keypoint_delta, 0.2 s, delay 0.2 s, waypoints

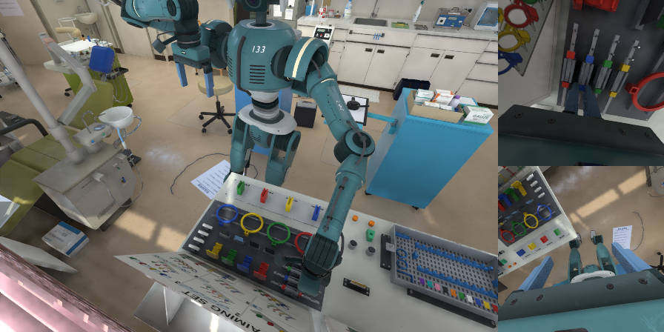R -164 305 680, 0 100 0, -78 0 63, 110. L 157 689 236, -1 100 1, 40 0 92, 10. Base. Camera 1533, 0 69 73, 100 0 0

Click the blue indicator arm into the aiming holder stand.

R500501500 L500480511496500489504500507 B499500500
